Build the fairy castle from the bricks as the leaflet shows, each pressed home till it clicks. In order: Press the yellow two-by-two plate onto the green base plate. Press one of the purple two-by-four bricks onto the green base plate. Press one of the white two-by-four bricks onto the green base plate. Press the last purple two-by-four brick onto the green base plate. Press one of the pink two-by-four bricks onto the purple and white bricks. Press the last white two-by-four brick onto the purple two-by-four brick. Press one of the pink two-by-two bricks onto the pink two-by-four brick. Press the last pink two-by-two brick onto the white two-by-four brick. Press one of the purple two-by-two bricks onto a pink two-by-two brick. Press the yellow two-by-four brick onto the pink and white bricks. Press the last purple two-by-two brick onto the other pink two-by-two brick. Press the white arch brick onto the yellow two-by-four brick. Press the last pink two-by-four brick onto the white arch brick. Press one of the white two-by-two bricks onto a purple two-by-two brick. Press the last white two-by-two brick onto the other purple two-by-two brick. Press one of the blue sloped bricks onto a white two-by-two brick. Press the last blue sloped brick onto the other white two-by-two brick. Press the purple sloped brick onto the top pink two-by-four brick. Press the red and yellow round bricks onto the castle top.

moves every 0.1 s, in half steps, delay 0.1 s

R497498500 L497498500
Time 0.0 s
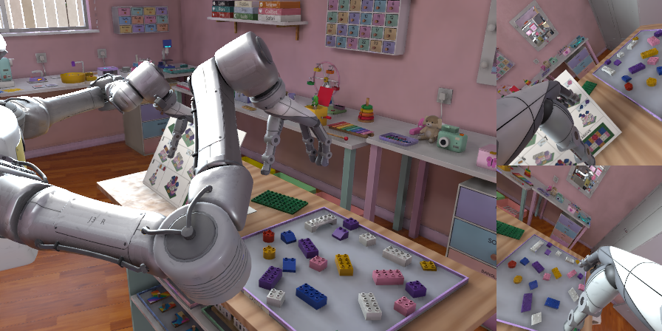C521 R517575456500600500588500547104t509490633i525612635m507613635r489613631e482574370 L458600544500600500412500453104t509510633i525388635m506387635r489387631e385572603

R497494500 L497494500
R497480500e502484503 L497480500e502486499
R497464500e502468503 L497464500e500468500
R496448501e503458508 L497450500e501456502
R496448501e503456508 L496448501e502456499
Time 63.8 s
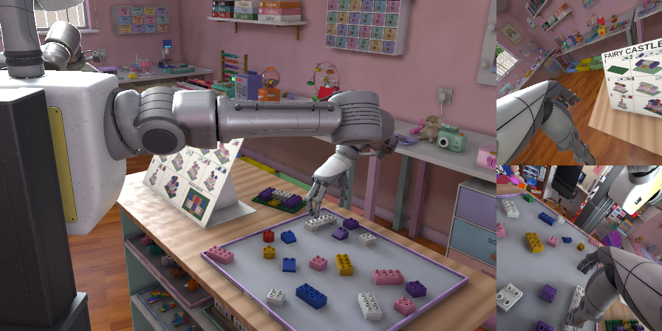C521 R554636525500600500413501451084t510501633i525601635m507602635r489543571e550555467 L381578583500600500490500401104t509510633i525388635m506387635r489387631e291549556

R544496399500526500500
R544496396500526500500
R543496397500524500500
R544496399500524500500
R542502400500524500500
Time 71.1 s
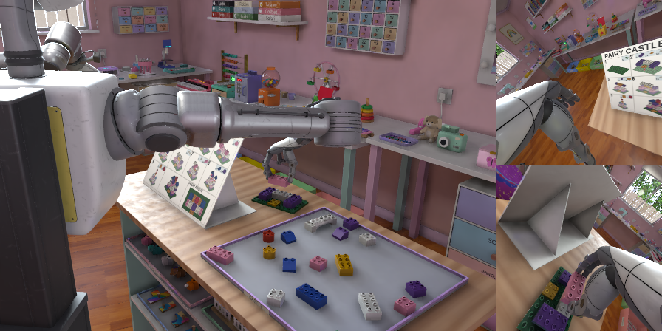C521 R521635583499600499418500557057t513515634i526588635m507588635r489547560e545564488 L381578583500600500490500401104t509510633i525388635m506387635r489387631e291549556

R487512522502504499500t504546485
R493506508t504546485
R496500501t504546485
Rt504546485
Rt504546485
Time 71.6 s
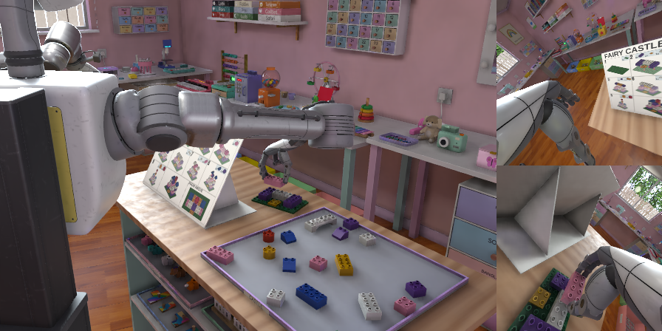C521 R519638588500600499420500559057t513515634i526588635m507588635r489547560e543567493 L381578583500600500490500401104t509510633i525388635m506387635r489387631e291549556

Rt504546485
Rt504546485
R497500500t504546485
R498508501t504546485
R497518502t503546485
R497522500t503546485
R497522500t503546485
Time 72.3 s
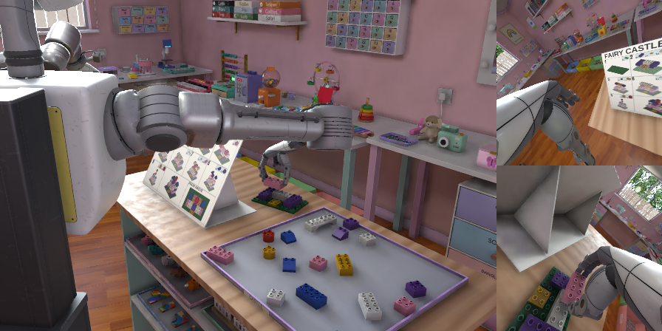C521 R518641589500600500419500559057t513515634i526588635m507588635r489547560e542569494 L381578583500600500490500401104t509510633i525388635m506387635r489387631e291549556

R499516498t503546485
R498508497t503546485
R498504497t503546485
Rt503546485
Rt503546485
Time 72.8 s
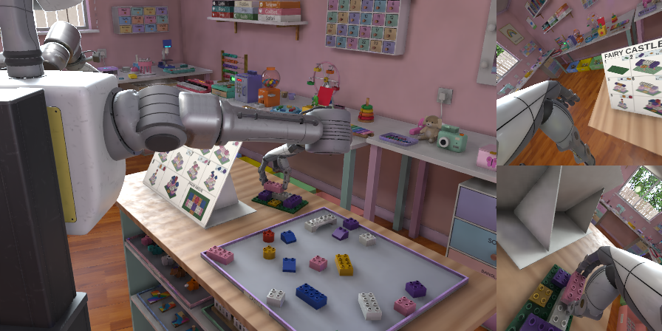C521 R518643589500600500420500559057t513515634i526588635m507588635r489547560e542571494 L381578583500600500490500401104t509510633i525388635m506387635r489387631e291549556

Rt503546485
Rt503546485
R498498497t503546485
R498494497t503546485
R499494496500502500500t503546485
R499498496t503546485
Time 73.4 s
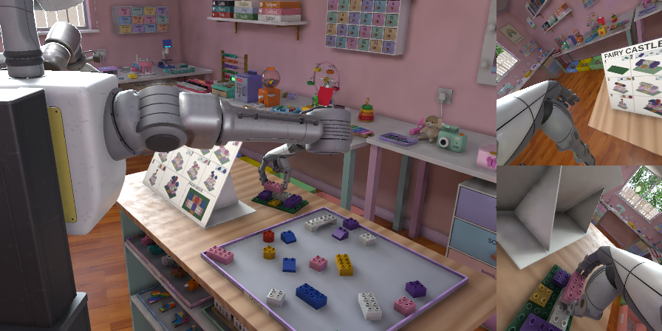C521 R518643589500600499420500559057t513515634i526588635m507588635r489547560e542571494 L381578583500600500490500401104t509510633i525388635m506387635r489387631e291549556

R498510494t503546485
R498524497t503546485
R498530497t503546485
R499536496t505546486
R499532496t505546485
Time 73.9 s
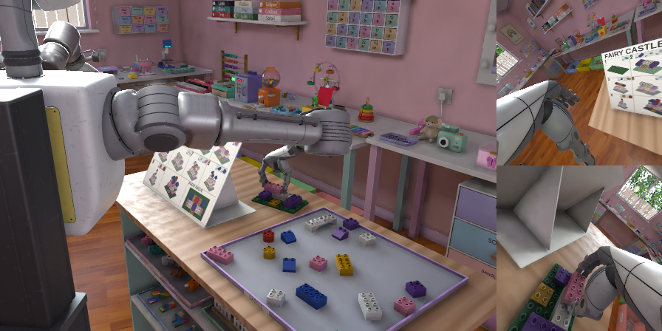C521 R519645588500600500420500560057t513515634i526588635m507588635r489547560e542572494 L380578583500600500490500401104t509510633i525388635m506387635r489387631e291549556

R499532496t505546486
Rt505546486
Rt505547486
R499528496t503536492i498482498m499483497
R499514496t501513499i499494500m500494500
R499502496t500499500i500501500m500500501
R499500496m500501500
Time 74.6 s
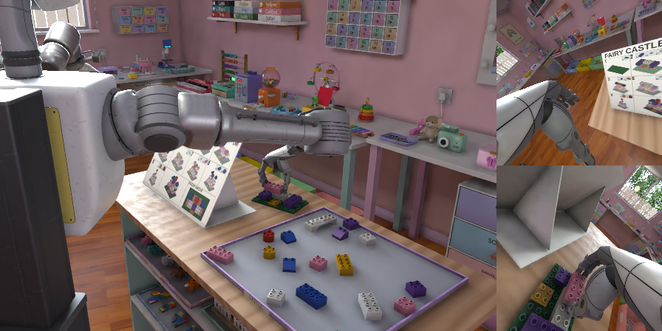C521 R518645588500600500420500560058t513513634i525588635m507588635r489547560e541572494 L380578583500600500490500401104t509510633i525388635m506387635r489387631e291550556

Ri500501500
R499498496t500500499m500501499
Rt500498500i500502500m500502500
Rt499494500i500506500m500506500r500499503
Rt499491500i500510500m500510500r500497506
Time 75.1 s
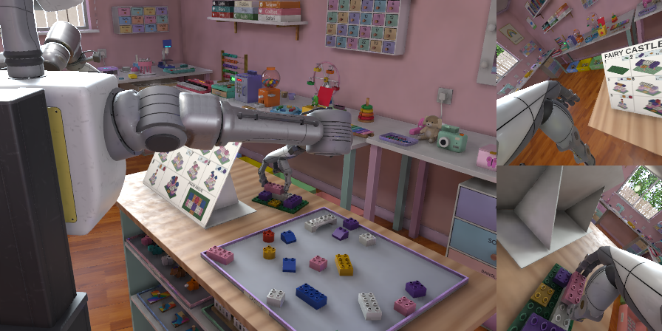C521 R519645588500600500420500560064t512511633i526591635m507591635r489547560e542571494 L381578583500600500490500401104t509510633i525388635m506387635r489387631e291549556

R498490497t499493500m500509500r500497507
R498482497t499497500i500503500m500504500r500498507
R499470498i500499500m500500501
R497466500t500501500i500498500m500498500r500500503
R497470500m500497500
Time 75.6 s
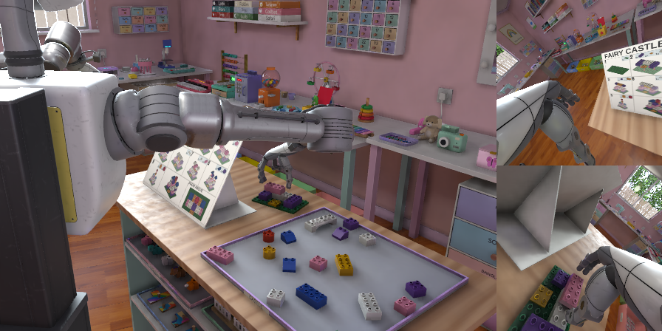C521 R519641588500600500420500560080t511503633i526599635m507600635r489543570e542570493 L381578583500600500490500401104t509510633i525388635m506387635r489387631e291549556

R498480497m500498500r500500501
hold
hold
hold
R500488493t501505500i500496500m500496500
R503476480500498500500t501509501i500493500m500493500
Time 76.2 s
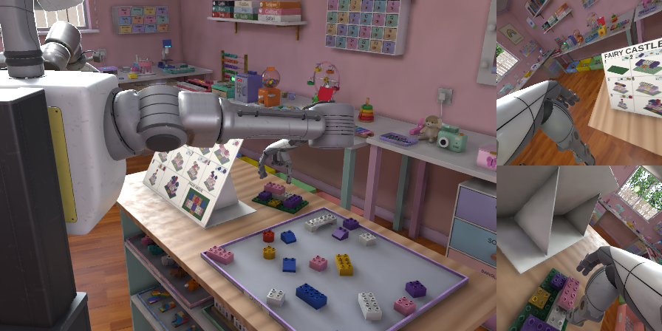C521 R519638588500600500420500560078t511504633i526598635m507598635r489543571e543567493 L381578583500600500490500401104t509510633i525388635m506387635r489387631e291549556

R512470453502494499500t501507501i500490500m500490500
R518472424500490500500t501505500i500495500m500495500
R526480402500486500500t501503500i500495500m500495500
R530490394500484500500t501503500i500497500m500497500
R531498391498486501500t500501500i500499500m500499500
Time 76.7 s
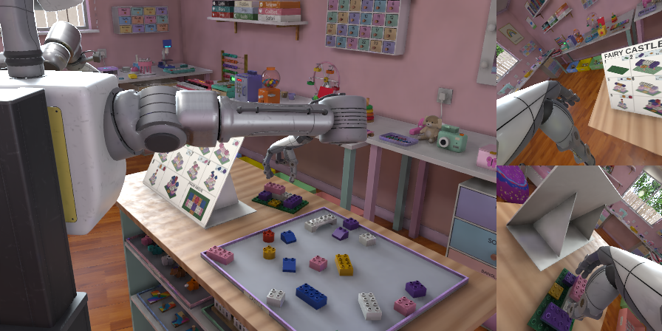C521 R523632574501600500416500555059t512513634i526588635m507588635r489543571e548560480 L381578583500600500490500401104t509510633i525388635m506387635r489387631e291549556

R529500390498486501500t500509499i500496499m500496499r500500499
R529500390498484501500t500501500i500499500m500499500r500500501
R529500390498484501500t500503500i500498500m500498500r500500501
R529500390498486501500t500498500i500501500m500501500
R531502389500486500500t500499500
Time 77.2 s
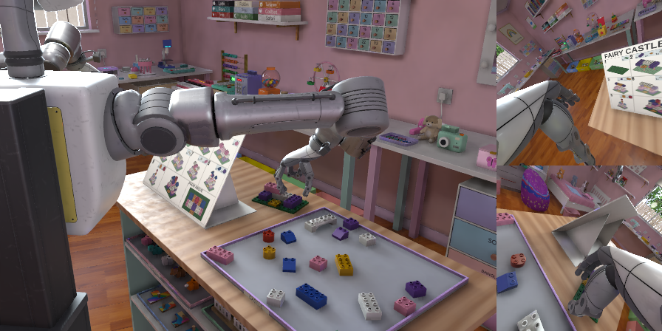C521 R531632546500600500410500543051t513518634i526585635m507585635r489543572e550548460 L381578583500600500490500401104t509510633i525388635m506387635r489387631e291549556

R531502389500484500500i500501500m500501500
R529502390498484501500
R531502391498486501500
R531502391497486500500
R528500391499484498500
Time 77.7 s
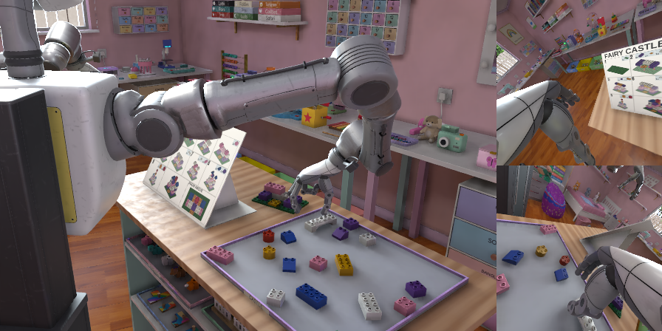C521 R540633518500600501405499531052t513517634i526585635m507585635r489543572e546529450 L381578583500600500490500401104t509510633i525388635m506387635r489387631e291549556

R529500390500484500500
R529502390500486500500
R529502390499486498500
R531502391499484498500
R529502390497484500500
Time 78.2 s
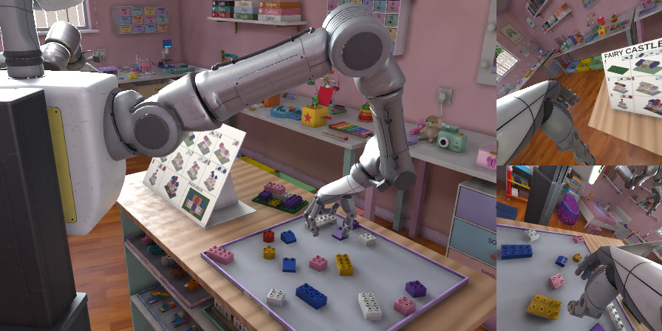C521 R548634489500600501402500518052t513517634i526585635m507585635r489543572e541515448 L381578583500600500490500401104t509510633i525388635m506387635r489387631e291549556

R529502393497484500500
R529504393497486500500
R529510393499486498500
R527518399500486500500
R522522416499488498500
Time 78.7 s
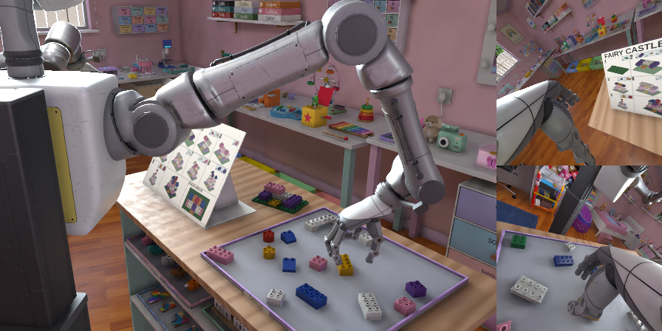C521 R556635461500600501400500505052t513517634i526585635m507585635r489543572e540513448 L381578583500600500490500401104t509510633i525388635m506387635r489387631e291549556

R518524434497490500500
R511518454
R505512474499496498500
R500504487
hold
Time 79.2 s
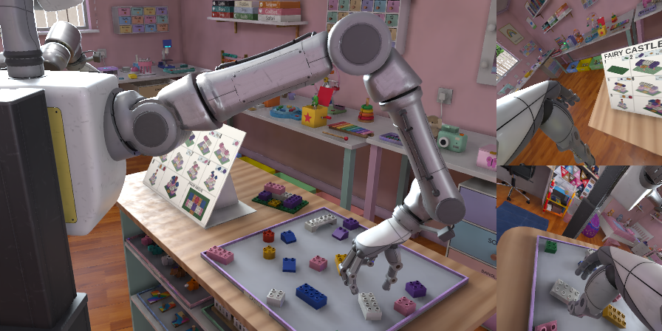C521 R561641446500600500400500497052t513517634i526585635m507585635r489543572e542518446 L381578583500600500490500401104t509510633i525388635m506387635r489387631e291549556

R499498498
hold
hold
hold
R498512497t501503500i500497500m500497500
R496526495t501505500i500495500m500496500
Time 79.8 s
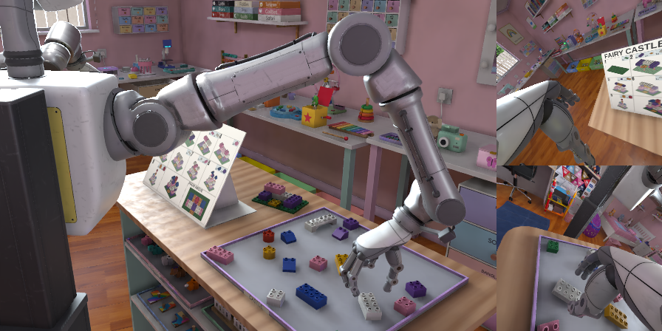C521 R561641446500600500400500497052t513517634i526585635m507585635r489543572e542518446 L381578583500600500490500401104t509510633i525388635m506387635r489387631e291549556

R498536497m500496500
R498536497500502500500t501504500i500496500m500496500
R499526498t501503500i500496500m500496500
R499512498t500503500i500496500m500496500
Rt500503500i500496500m500496500
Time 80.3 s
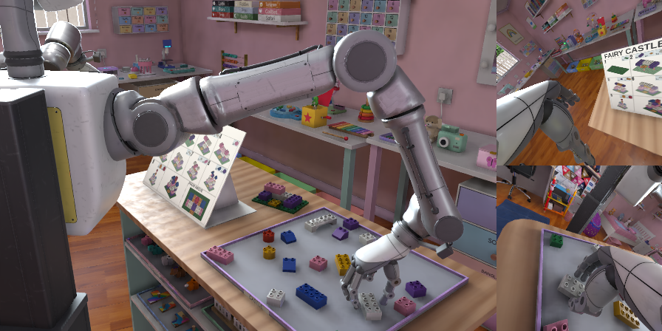C521 R561649445500600500400500498040t514523634i526579635m507579635r489543572e545525445 L381578583500600500490500401104t509510633i525388635m506387635r489387631e291549556

R496500498t500503500i500496500m500496500
Rt501503500i500496500m500496500
Rt501503500i500496500m500496500
Rt501503500i500496500m500496500
Rt500499500i500499500m500496500
